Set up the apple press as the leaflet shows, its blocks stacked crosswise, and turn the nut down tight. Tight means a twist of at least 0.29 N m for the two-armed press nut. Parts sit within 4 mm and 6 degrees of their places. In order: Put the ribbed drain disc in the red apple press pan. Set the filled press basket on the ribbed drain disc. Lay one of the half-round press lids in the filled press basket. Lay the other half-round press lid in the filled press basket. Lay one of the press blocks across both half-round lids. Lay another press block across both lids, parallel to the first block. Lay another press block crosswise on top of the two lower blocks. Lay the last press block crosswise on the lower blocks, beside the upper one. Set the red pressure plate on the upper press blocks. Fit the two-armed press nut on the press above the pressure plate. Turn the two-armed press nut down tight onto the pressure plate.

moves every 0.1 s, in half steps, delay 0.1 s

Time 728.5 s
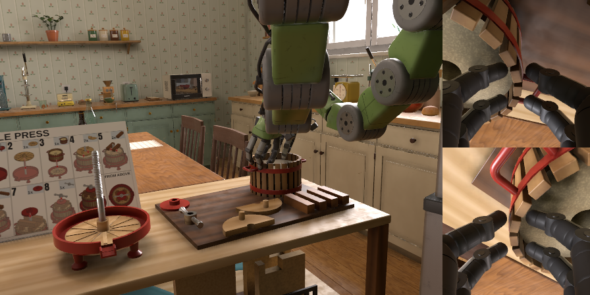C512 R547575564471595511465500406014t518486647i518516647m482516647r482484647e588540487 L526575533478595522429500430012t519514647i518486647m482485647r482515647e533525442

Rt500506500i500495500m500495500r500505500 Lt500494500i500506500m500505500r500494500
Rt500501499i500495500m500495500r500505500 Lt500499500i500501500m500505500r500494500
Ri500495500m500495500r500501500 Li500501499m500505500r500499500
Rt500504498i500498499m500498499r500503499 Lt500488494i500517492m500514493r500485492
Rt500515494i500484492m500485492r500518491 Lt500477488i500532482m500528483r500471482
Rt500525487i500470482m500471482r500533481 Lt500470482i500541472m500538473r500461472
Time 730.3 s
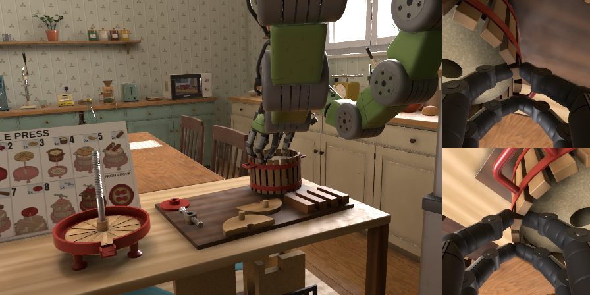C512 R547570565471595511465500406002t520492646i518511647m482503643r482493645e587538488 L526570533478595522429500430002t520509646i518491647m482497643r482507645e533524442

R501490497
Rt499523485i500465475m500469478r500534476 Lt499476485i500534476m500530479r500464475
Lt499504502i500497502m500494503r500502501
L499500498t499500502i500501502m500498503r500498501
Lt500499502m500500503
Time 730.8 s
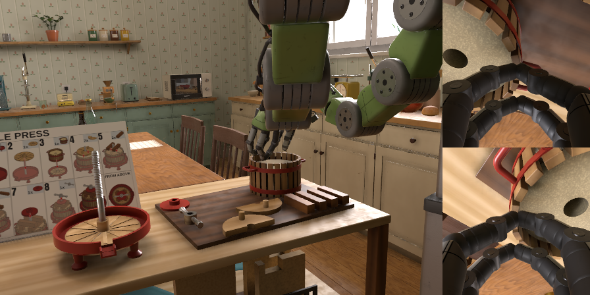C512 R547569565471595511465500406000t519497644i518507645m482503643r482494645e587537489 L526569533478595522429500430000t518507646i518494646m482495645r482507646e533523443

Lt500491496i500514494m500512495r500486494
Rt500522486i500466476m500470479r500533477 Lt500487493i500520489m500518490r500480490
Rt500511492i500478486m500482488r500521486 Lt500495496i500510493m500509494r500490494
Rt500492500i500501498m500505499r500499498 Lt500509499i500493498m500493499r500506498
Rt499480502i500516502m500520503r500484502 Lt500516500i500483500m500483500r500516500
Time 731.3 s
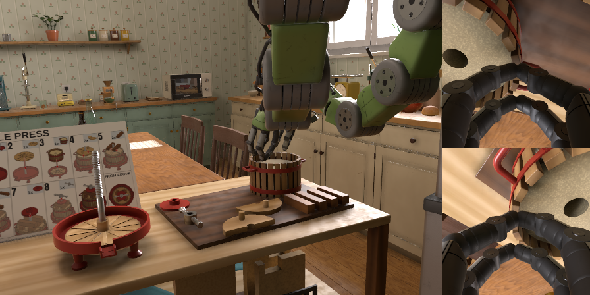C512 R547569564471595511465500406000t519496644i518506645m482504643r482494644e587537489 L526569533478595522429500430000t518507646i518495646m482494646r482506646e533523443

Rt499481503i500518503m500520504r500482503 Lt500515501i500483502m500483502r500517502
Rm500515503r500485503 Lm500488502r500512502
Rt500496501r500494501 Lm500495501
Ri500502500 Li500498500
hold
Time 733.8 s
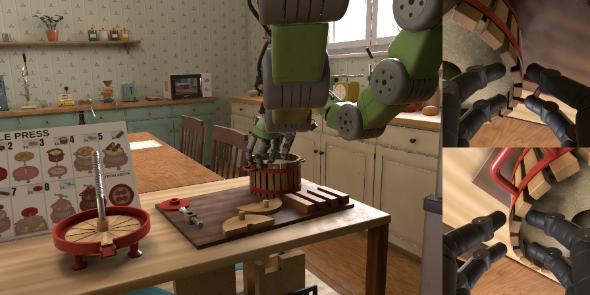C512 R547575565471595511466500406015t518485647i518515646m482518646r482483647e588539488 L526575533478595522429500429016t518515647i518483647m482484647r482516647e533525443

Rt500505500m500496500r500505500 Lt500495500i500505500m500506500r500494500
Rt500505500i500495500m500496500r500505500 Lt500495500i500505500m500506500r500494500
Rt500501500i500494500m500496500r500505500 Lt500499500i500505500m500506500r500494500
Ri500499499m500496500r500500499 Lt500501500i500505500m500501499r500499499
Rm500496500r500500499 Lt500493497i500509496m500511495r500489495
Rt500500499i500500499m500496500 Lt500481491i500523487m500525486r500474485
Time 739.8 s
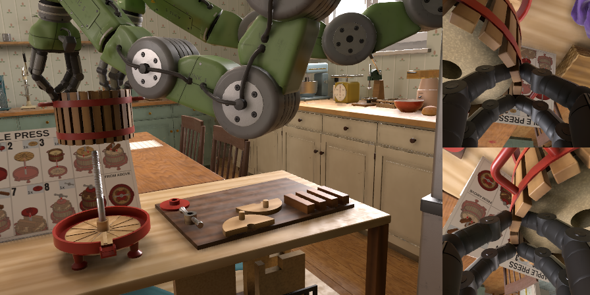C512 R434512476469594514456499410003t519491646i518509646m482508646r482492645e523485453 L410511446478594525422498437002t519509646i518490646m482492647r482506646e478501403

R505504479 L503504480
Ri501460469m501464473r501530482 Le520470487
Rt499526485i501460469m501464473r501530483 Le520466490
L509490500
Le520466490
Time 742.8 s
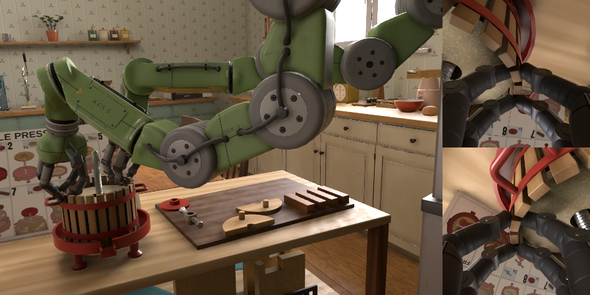C512 R434565473468593517456501410003t519490646i518509646m482507646r482492645e531499450 L410564443476593528422499438002t519509646i518490646m482493647r482507646e490535395

Ri501460468m501464473r502529484 Li501540470m501537473r501467479
Ri501460468m501464473r502529484 Li501540470m501537473r501468479
Ri501460468m501464473r502529484 Li501540469m501537472r501468479
Ri501460468m501464473r502529484 Li501540469m501537472r501468479
R506492499500500500500i501460468m501464473r502529484 L504492498i501540469m501537472r501468479
Ri501460468m501464473r502529484 Li501540469m501537472r501468479
Ri501460468m501464473r502529484 L504492498500498500500i501540469m501537472r502468479
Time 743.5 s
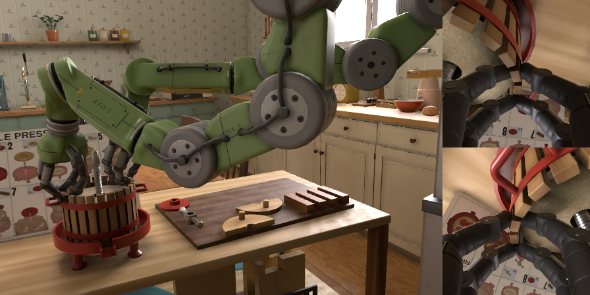C512 R434565473467593518457502410003t519490646i518509646m482507646r482492645e531500450 L410564443476593528422499437002t519509646i518490646m482493647r482506646e490535395

Ri501460468m501464473r502529484 Li501540469m501537472r502468479
Ri501460468m501464473r502529484 Li501540469m501538472r502468479
R508490498500500500500i501460468m501464473r502528484 L505490497i501540469m501538472r502468479
Ri501460468m501464473r502528484 Li501540469m501538472r502468479
Ri501460468m501464473r502528484 Li501540469m501538472r502468479
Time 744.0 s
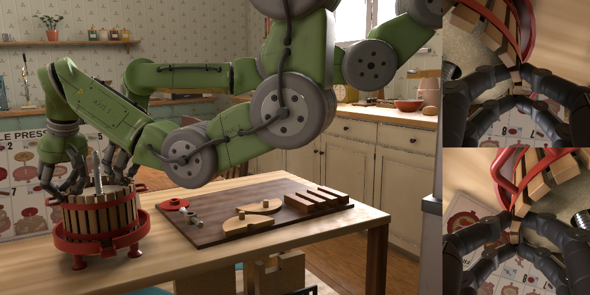C512 R434565473467593518457502410003t519490646i518509646m482507646r482492645e532500450 L410564443476593528422499437002t519509646i518490646m482493647r482506646e490535395

Ri501460468m501464473r502528484 Li501540469m501538472r502468479
Ri501460468m501464473r502528484 Li501540469m501538472r502468479
R508490498500500500500i501460468m501464473r502528484 L505490497i501540469m501538472r502468479
Ri501460467m501464472r502528484 Li501540469m502538472r502468479
Ri501460467m502464472r502528484 Li501540469m502538472r502468479
Ri501460467m502464472r502528484 Li501540469m502538472r502468479
R506496499t499518491i501471481m501475484r501519491 L504496500500500500500t499481490i501529482m501527484r501478488
Rt500504498i500492497m500494497r500505498 Lt500495498i500508497m500507497r500494498
Rt500499500i500501500m500501500r500499500 Lt500501500i500499500m500499500r500501500
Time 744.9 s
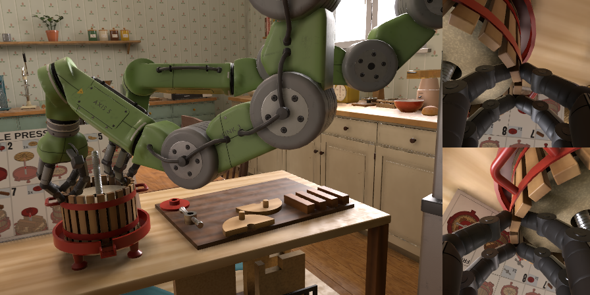C512 R434564473467593518457502410004t519490646i518510646m482507645r482492645e532500450 L410564443476593528422499437003t519509646i518490647m482493647r482506646e490535394

Rt500499500i500501500m500502500r500498500 Lt500501500i500499500m500498500r500502500
Rt500499499i500501499m500505501r500497500 Lt500501499i500499499m500497500r500503500
Rt500498499i500502499r500497500 L504500498t500502499i500498499m500497500r500503500
Rt500494500i500507500m500509501r500493501 Lt500507499i500494499m500491500r500509500
Rt500491500i500510500m500510501r500491501 Lt500513500i500488500m500486500r500514500
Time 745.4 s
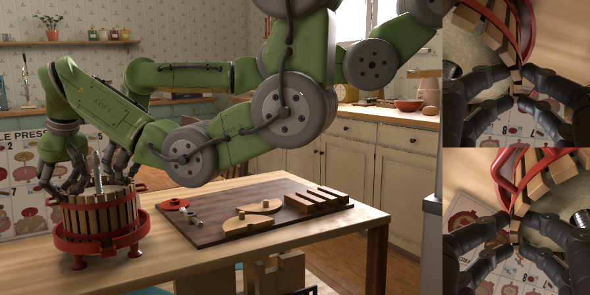C512 R434564473467593518457502410012t519485646i518514646m482511646r482488646e531500450 L410564443476593528422499437012t519514646i518486646m482488647r482511646e490535395

Rt500494501i500508501m500509501r500492501 Lt500510500r500513500
Rt500497500i500504500 Lt500506501m500492500
Rr500497500 Li500498500
hold
R504494500m500501500 L504494498
R506480499497502499500e501498502 L504482498
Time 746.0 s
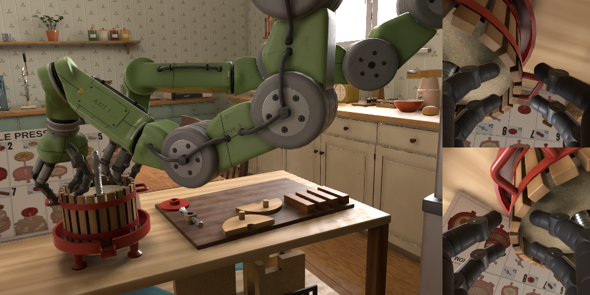C512 R434564473467593518457502410026t519479646i518521646m482520647r482479646e531500450 L411564443476593528422499437032t519524647i518476646m482476647r482524647e490535395

R510466497e503508501 L507466496
R517450498497502499500e505516502 L512450494
R530444505500504500500 L527444491499502498500
R554440522500508500500 L557446489497504499500
R576448540499512498500 L585460495496506497500
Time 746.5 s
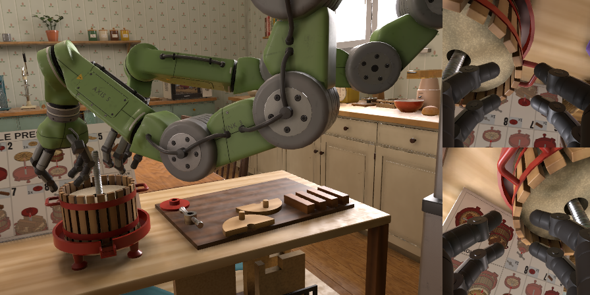C512 R438554474468593518454501411026t519479646i518521646m482521647r482479646e536503450 L414554442477593528422499438032t519524647i518476646m482476647r482524647e492531394

R591458555499516498500 L602478511496506497500
R596470561499518498500 L605498530495506496500
R597482563498518496500 L600512546495506496500
R595486564500518496500 L593518556495506496500
R593490565500520496500 L591522559495506496500
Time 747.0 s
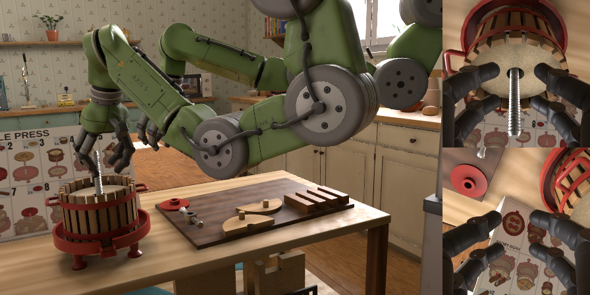C512 R461546488471594521443501418026t519479646i518521646m482521647r482479646e552508454 L438552448480595525419498442032t519524647i518476646m482476647r482524647e506532393

R595490564501520497500 L591524559495506496500
R598490565501518497500 L593524558495506496500
R598490565499518498500 L592526557498506496500e527514509
R596492566499518498500 L594528553499506498500
R596494566502520499500 L594532549499506498500
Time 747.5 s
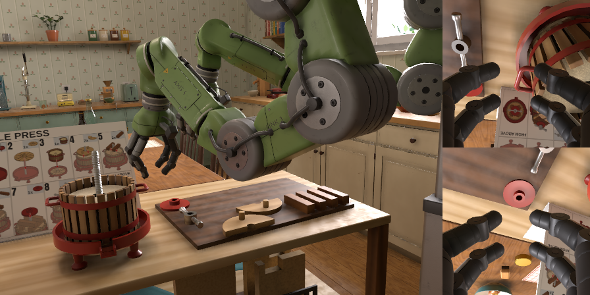C512 R485543504476594525430501428026t519479646i518521646m482521647r482479646e566512457 L461559462483596523416498446032t519524647i518476646m482476647r482524647e514535394

R596492566502520499500 L593534542501506497500
R595492564502518499500 L595540537501506497500
R595492564502518499500 L596542534502506499500
R595492564502518499500 L595542532502506499500
R595492564502518499500 L592546532504506498500
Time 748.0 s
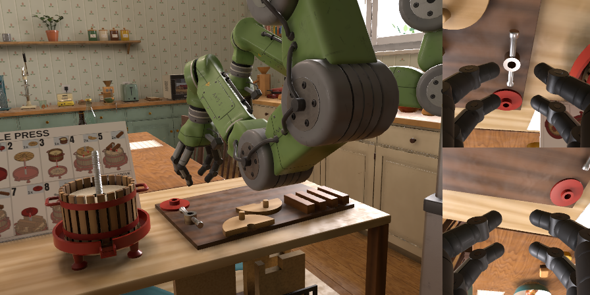C512 R509541521480593530420502441026t519479646i518521646m482521647r482479646e578514459 L485569473485596523413499450032t519524647i518476646m482476647r482524647e521539392

R593492563502518499500 L590552531502506499500
R593492563502518499500 L582558528502506499500
R593492563502518499500 L569556525
R593492563503520501500 L545548518
R593492560503520501500 L522534509502502499500
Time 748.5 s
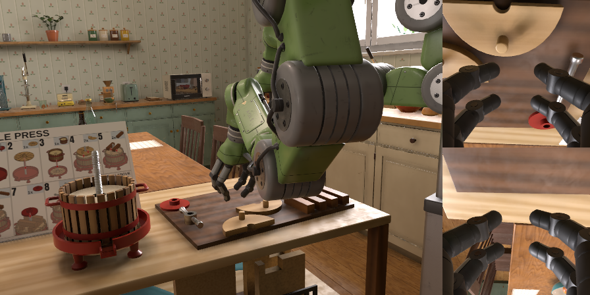C512 R533540538485593533411502454026t519479646i518521646m482521647r482479646e586515463 L506582481486596525412499453032t519524647i518476646m482476647r482524647e524543391

R593492560503518501500 L508518503
R592490561503518501500 L502504499
R592490561503518501500
R593490563504518503500
R593492563504518503500
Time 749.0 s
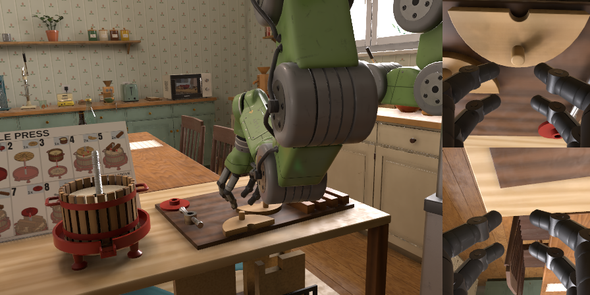C512 R557538554489592537405501469026t519479646i518521646m482521647r482479646e592515469 L508586482487596526411500454032t519524647i518476646m482476647r482524647e525544391

R592492561504518500500
R591490559504518500500
R583492552504516500500
R563492540504512503500
R540494527503508501500
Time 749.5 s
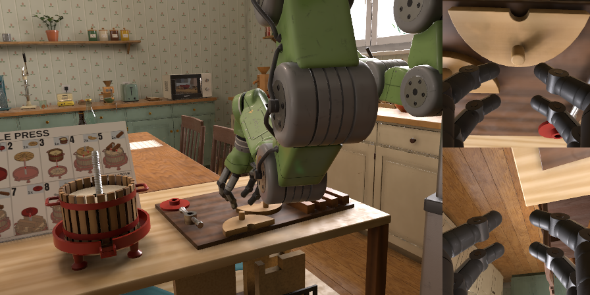C512 R579536570493591540401500483026t519479646i518521646m482521647r482479646e597513477 L508586482487596526411500454032t519524647i518476646m482476647r482524647e525544391

R519496511
hold
hold
hold
L497514499
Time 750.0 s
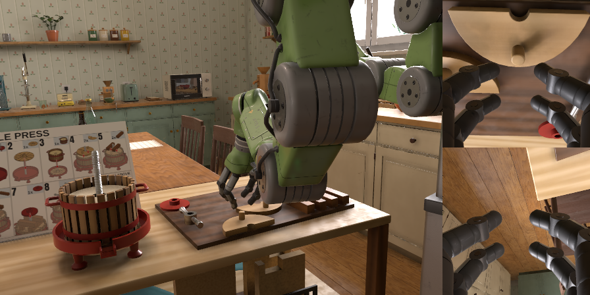C512 R583536572493591541401499485026t519479646i518521646m482521647r482479646e598513478 L508586482487596526411500454032t519524647i518476646m482476647r482524647e525544391

R501498497 L494528501
L494534501
L496530500
L499520498503500501500
L499506498
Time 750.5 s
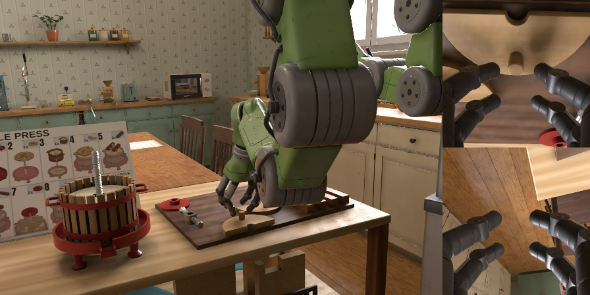C512 R583536572494591541401500485026t519479646i518521646m482521647r482479646e598513478 L507593482487596525411500454032t519524647i518476646m482476647r482524647e525546391

hold
hold
Lt500496500i500502500m500503500r500497500
Lt500494500i500505500m500505500r500495500
Lt500494500m500505500
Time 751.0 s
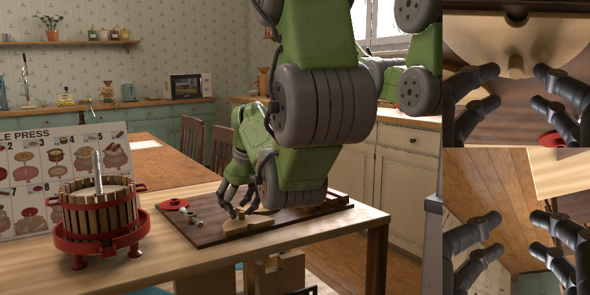C512 R583536572494591541401500485026t519479646i518521646m482521647r482479646e598513478 L506593482486595527411500454027t519521647i518478646m482478647r482522647e525546390

Lt500494500i500505500m500505500r500495500
Lt500494500i500505500m500505500r500495500
Lt500494500m500505500r500495500
Lt500494500i500505500m500505500r500495500
Lt500499500i500505500m500505500r500495500
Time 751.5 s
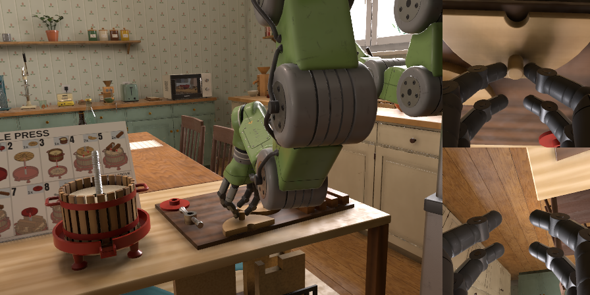C512 R583536572494591541401500485026t519479646i518521646m482521647r482479646e598513478 L506593482486595526411500454013t519513647i518484647m482485647r482514647e525546390

Li500500499m500505500r500495500
Lm500505500r500495500
Li500499500m500505500r500495500
Lm500506500r500495500
Lt500497499i500501500m500502499r500499499
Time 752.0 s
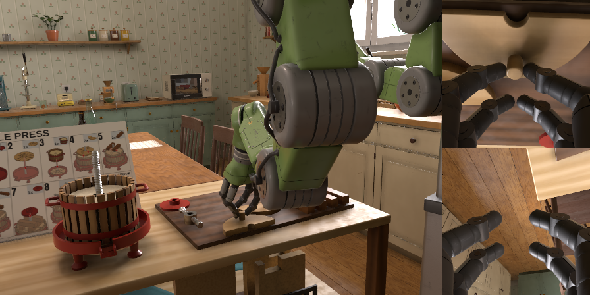C512 R583536572494591541401500485026t519479646i518521646m482521647r482479646e598513478 L506593482486595526411500454015t519513647i518483647m482493647r482507647e525546390

Lt500486494i500517493m500516492r500484492
Lt500476488i500532483m500529481r500471481
Lt500471483i500540475m500537473r500463473
L501496497
L499482498m500535474r500465475
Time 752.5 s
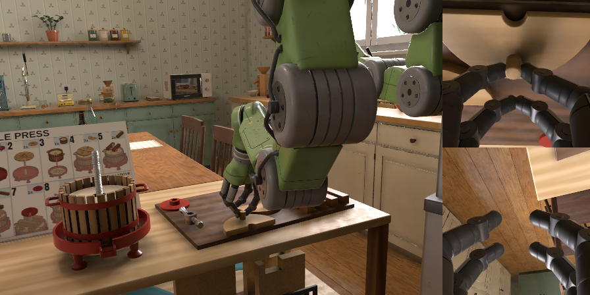C512 R583536572494591541401500485026t519479646i518521646m482521647r482479646e598513478 L506593482486595526411500454009t519509646i518484646m482495645r482505645e525546390

L496462497t499474484
L481436498
L463420498
L440414501500502500500
L422420501
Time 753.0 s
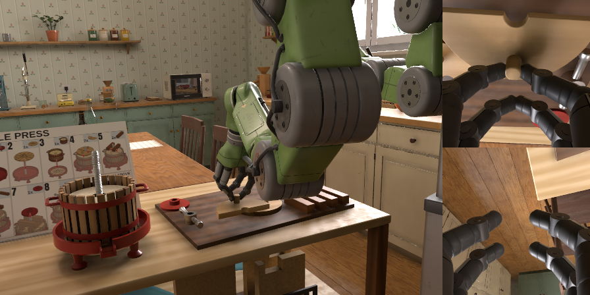C512 R583536572493591541401499485026t519479646i518521646m482521647r482479646e598513478 L500577483487595527411500455009t518509646i518484646m482495645r482505645e523541394

L411430502497504499500
L407436502
L404440502500504500500
L403444500
L401448499501504502500
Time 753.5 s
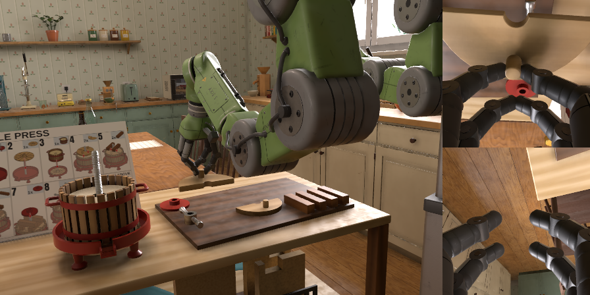C512 R583536572493591541401500485026t519479646i518521646m482521647r482479646e598513478 L473560484488596527409501458008t518509646i518484646m482495645r482505645e514533404

L399450500
L398454498500504500500
L395460497
L394468495501502502500
L393476492501502502500
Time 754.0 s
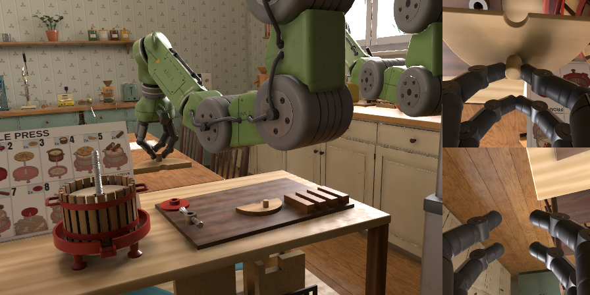C512 R583536572493591541401500485026t519479646i518521646m482521647r482479646e598513478 L449551484489596527408501460008t518509646i518484646m482495645r482505645e499524412

L391486484501504502500
L393494476
Re499498503 L400502463501502502500e440492501
L414508454
L440514452
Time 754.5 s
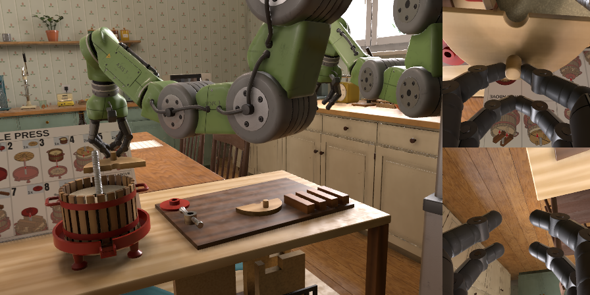C512 R583536572494591541401500485026t519479646i518521646m482521647r482479646e598513478 L423550477490596527407501463008t518509646i518484646m482495645r482505645e484520414

L468512460
L490508476t501474485i499539476
Li499539476
Li499539476
Li499539476
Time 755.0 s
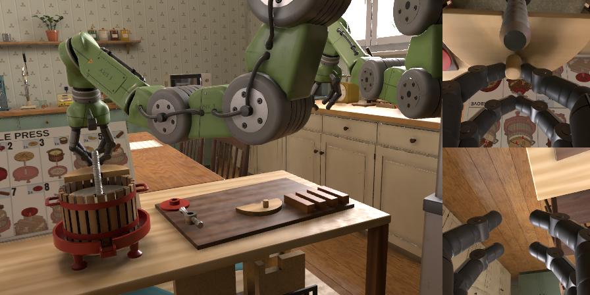C512 R583536572494591541401500485026t519479646i518521646m482521647r482479646e598513478 L419552472489596528407500463008t519509646i518484646m482495645r482505645e482521411

Li499539476
Li499539476
L500504496497502499500i499539476
L499516489496502497500i499539476
L499528489496502497500i499539476
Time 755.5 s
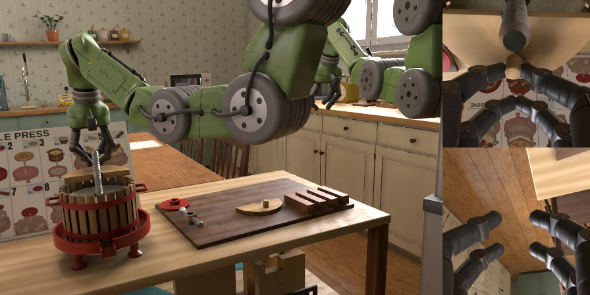C512 R583536572494591541401500485026t519479646i518521646m482521647r482479646e598513478 L418554472490596526407500464008t519509646i518484646m482495645r482505645e482521411

L499536494i499539476
L501534497i499539476
L501528497i499539476
L501516497i499539476
L501506497i499539476
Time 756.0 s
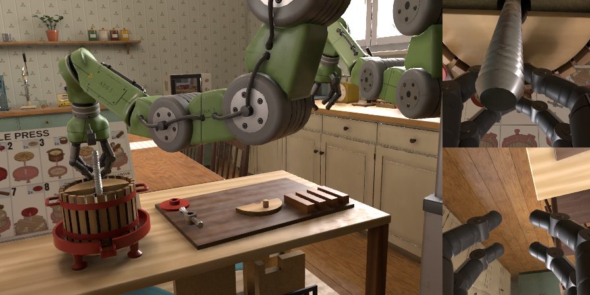C512 R583536572494591541401500485026t519479646i518521646m482521647r482479646e598513478 L418562471491596525407501464008t519509646i518484646m482495645r482505645e482525410

Li499539476
Li499540476
Li499540476
Lt500486493i499522490m500520489r500480489
Lt500499500i500501500m500501500r500499500
Lt500501500i500499500m500499500r500501500
Lt500501500i500499500m500499500r500501500
Lt500502499i500499499m500499499r500501499
Lt500502499i500498499m500498499r500502499
Lt500509500i500492500m500488500r500511500
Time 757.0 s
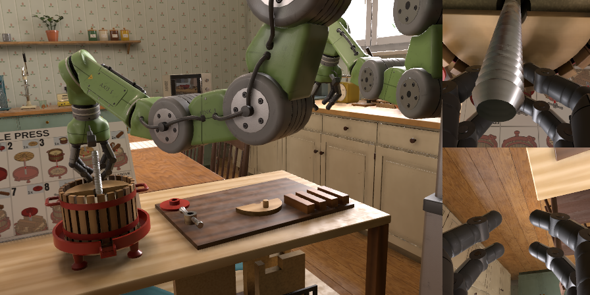C512 R583536572494591541401500485026t519479646i518521646m482521647r482479646e598513478 L418562471491596525407501464015t519512646i518481646m482493646r482508645e483525410

Lt500511501i500489501m500485501r500515501
Li500492501m500487501r500513501
Li500497500m500492501r500508501
Lt499502500i500502500
Li500504500
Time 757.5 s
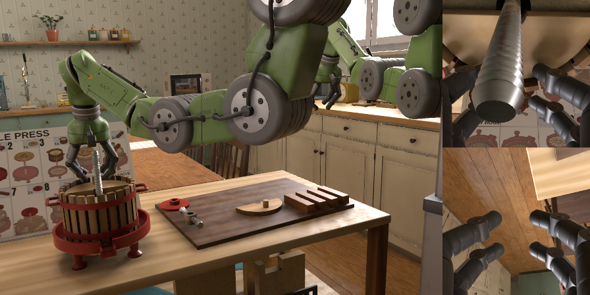C512 R583536572494591541401500485026t519479646i518521646m482521647r482479646e598513478 L418562471491596525407501464035t519523647i518472647m482477647r482522646e483525410

L503490496
L503474496r500501500
L506456495
L511444495
L533448503503500501500
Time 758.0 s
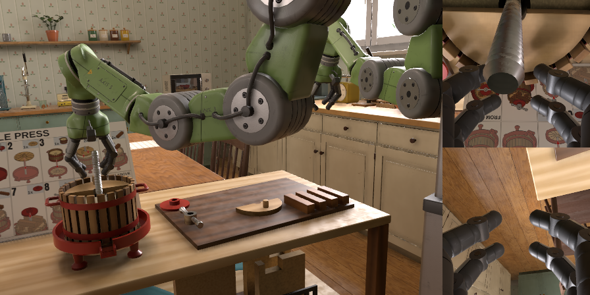C512 R583536572494591541401500485026t519479646i518521646m482521647r482479646e598513478 L419556470491596526407501464032t518524647i518476647m482477647r482524647e482522410

L564458519504498503500
L591476530504498503500
L604496532506498504500
L609514530506498504500
L610524527505498502500
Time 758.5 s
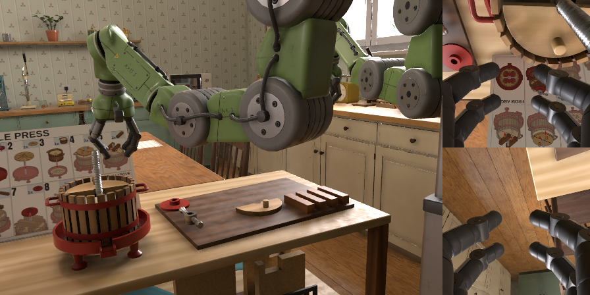C512 R583536572494591541401500485026t519479646i518521646m482521647r482479646e598513478 L438549476487595529407499462032t518524647i518476647m482477647r482524647e496526408

L608526526507498501500
L606530523507496501500
L606532523507496501500
L608534523505498502500
L607534524505498502500
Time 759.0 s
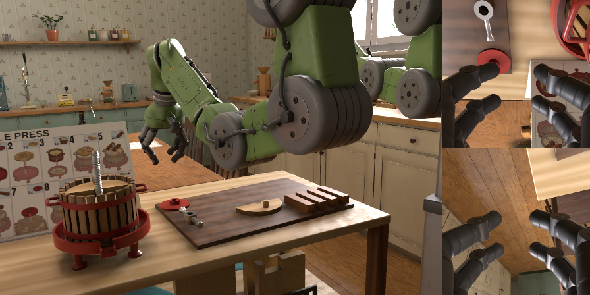C512 R583536572494591541401500485026t519479646i518521646m482521647r482479646e598513478 L465557483484593534409499459032t518524647i518476647m482476647r482524647e512534402

L606532523505498502500
L606534523507498501500
L606534523507498501500
L603536522508498503500
L603536522508498503500
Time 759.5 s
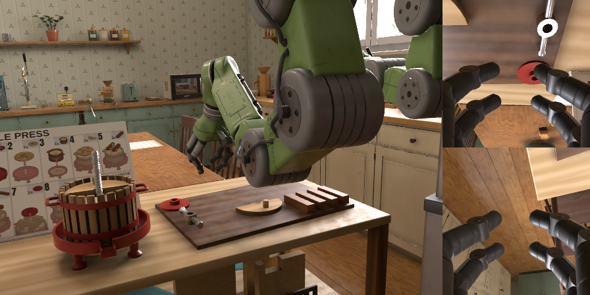C512 R583536572494591541401500485026t519479646i518521646m482521647r482479646e598513478 L493565490481590539410499457032t518524647i518476647m482476647r482524647e522540396

L603540522507498501500
L602542524507498501500
L596548525505498502500
L589552524505498502500
L569552521505498502500
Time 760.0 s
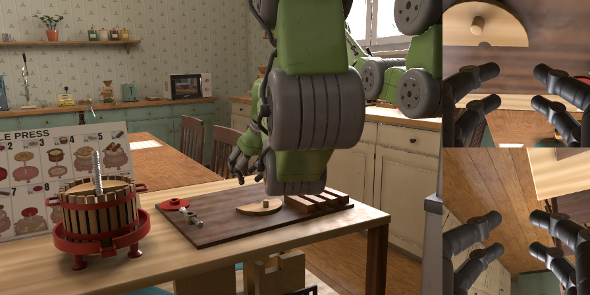C512 R583536572494591541401500485026t519479646i518521646m482521647r482479646e598513478 L518577497477588543411499455032t518524647i518476647m482476647r482524647e528543396

L541544515
L517528507
L505510502
Le500512500
hold
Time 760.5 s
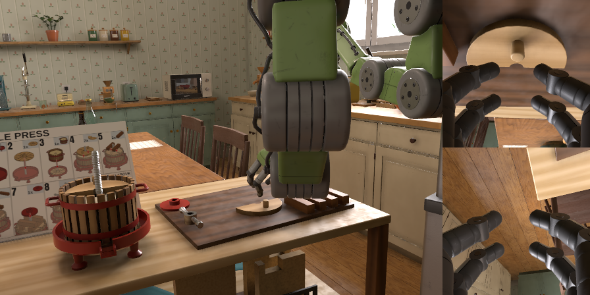C512 R583536572494591541401500485026t519479646i518521646m482521647r482479646e598513478 L526585500476587544411499454032t518524647i518476647m482476647r482524647e529545397

hold
hold
L494514501502500499500
L491530505
L490536507
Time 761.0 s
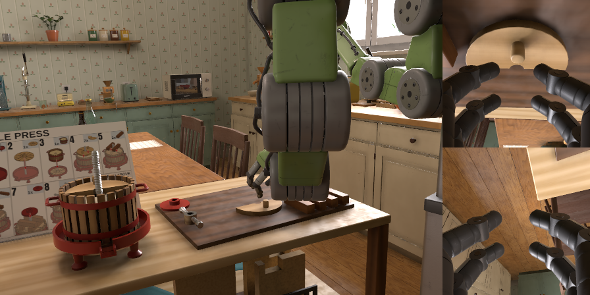C512 R583536572493591541401499485026t519479646i518521646m482521647r482479646e598513478 L525588501477586545411500454032t518524647i518476647m482476647r482524647e529546397

L494530505
L496518502
hold
hold
L501498497
Lt500497500i500503500m500503500r500497500
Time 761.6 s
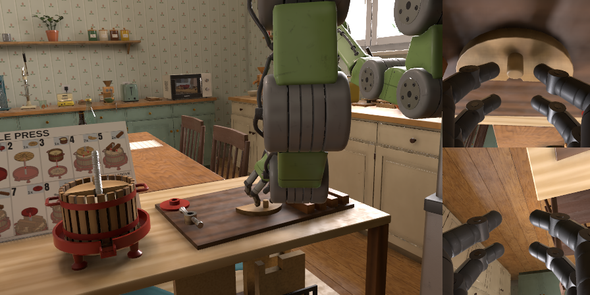C512 R583536572494591541401500485026t519479646i518521646m482521647r482479646e598513478 L525592502477586545411500454032t518524647i518476647m482477647r482524647e529547398

Lt500495500i500505500m500505500r500495500
Li500505500m500505500
Lt500495500i500505500m500505500r500495500
Lt500495500i500505500m500505500r500495500
Lt500495500i500505500m500505500r500495500
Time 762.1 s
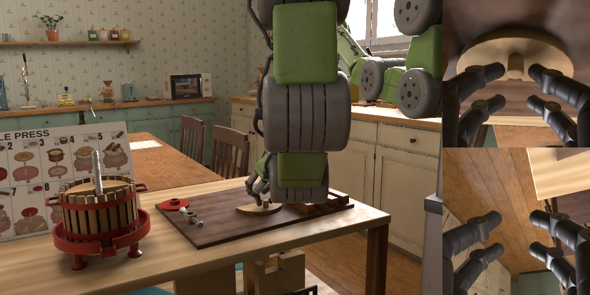C512 R583536572494591541401500485026t519479646i518521646m482521647r482479646e598513478 L525592502477586545411500454018t518517647i518483647m482483647r482518647e529547398

Lt500495500i500505500m500506500r500495500
Lt500495500i500505500m500506500r500495500
Lt501500500i500501500m500506500r500495500
Lt500501500m500506500r500495500
Lm500506500r500495500
